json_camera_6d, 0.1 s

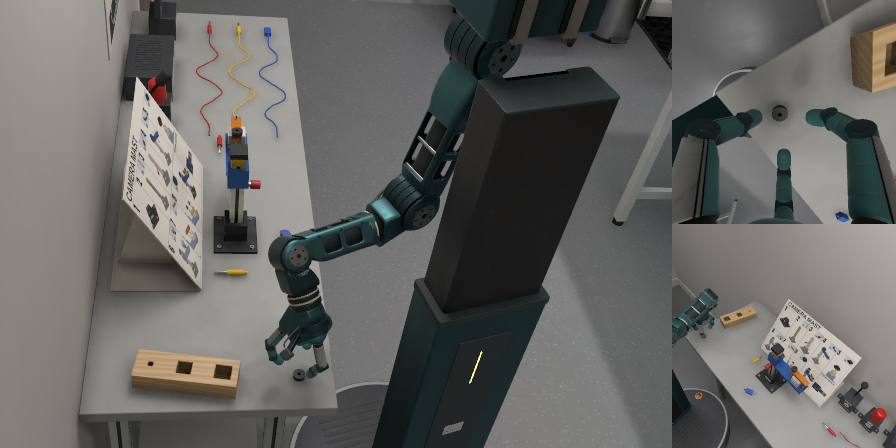R -72 262 1628, -14 71 69, -61 -61 50, 59, tips 0 -38 152, 33 19 152, -33 19 152. Base. Camera 1360, 12 -73 -68
{"arm": {"position": [-0.072, 0.262, 1.628], "rotation": [-0.776, 0.355, -0.522, -0.615, -0.610, 0.500], "gripper": 0.059, "thumb": [0.000, -0.038, 0.152], "index": [0.033, 0.019, 0.152], "middle": [-0.033, 0.019, 0.152]}, "base": [0.000, 0.000, 0.000]}

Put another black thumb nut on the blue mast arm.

{"arm": {"position": [-0.070, 0.270, 1.632], "rotation": [-0.801, 0.334, -0.497, -0.587, -0.603, 0.540], "gripper": 0.059, "thumb": [0.000, -0.038, 0.152], "index": [0.033, 0.019, 0.152], "middle": [-0.033, 0.019, 0.152]}, "base": [0.000, 0.000, 0.000]}
